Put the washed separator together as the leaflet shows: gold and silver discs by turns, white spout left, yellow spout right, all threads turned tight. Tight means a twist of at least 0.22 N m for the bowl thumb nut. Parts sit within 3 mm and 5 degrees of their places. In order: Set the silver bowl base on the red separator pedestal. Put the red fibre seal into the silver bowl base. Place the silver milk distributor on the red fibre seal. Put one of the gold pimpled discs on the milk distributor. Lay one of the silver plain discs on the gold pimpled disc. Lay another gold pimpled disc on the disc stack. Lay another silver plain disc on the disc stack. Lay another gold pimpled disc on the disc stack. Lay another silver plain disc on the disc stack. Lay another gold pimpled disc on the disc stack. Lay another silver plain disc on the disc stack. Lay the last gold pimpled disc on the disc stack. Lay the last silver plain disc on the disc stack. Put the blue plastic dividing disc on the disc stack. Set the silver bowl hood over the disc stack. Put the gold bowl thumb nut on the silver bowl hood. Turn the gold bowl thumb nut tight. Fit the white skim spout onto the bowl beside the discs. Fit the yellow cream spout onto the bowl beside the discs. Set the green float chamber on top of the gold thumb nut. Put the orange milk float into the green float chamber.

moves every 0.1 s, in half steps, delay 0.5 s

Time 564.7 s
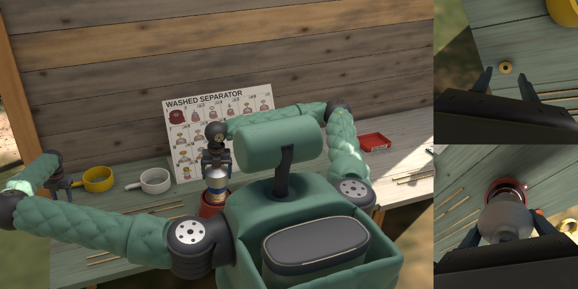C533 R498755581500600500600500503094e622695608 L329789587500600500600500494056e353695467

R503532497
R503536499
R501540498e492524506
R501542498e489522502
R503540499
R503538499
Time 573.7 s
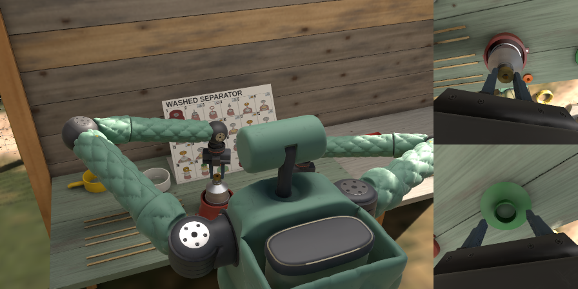C533 R588786600499600500600501503084e705706559 L498756582499600500600501494033e390668526

L499500497500608500500
L499500497500608500500e500520506
L499500497499612502500
L499500497499610502500e503518510
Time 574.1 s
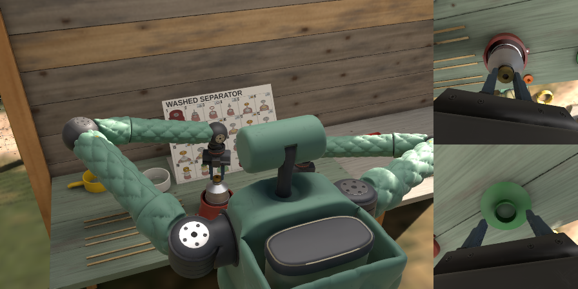C533 R588786600499600500600501503084e705706559 L498756582499600500596501472033e390669526

L499500497499612502500
L499500497500612500500e500518506
L498500499502610501500
L498500499502610501500
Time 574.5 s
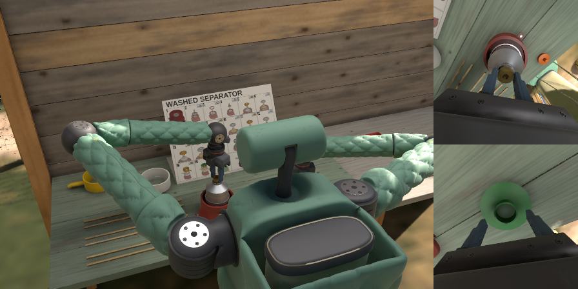C533 R588786600499600500600501503084e705706559 L498756582500600500548500412033e389672526

L498500499500612500500e502518507
L498500499500612500500
L501500498502608501500e504516508
L501500498502608501500
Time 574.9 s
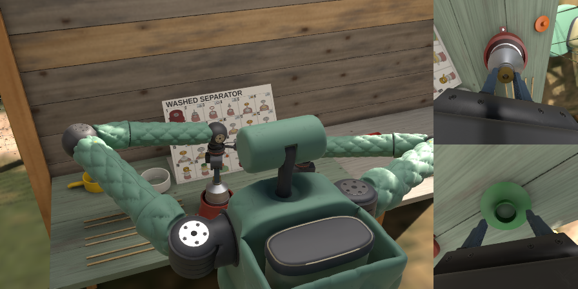C533 R588786600499600500600501503084e705706559 L498756581500600500479500402033e388675526

L498500499500610500500e504516508
L498500499500610500500
L499500497501610498500e502518505
L499500497502612501500
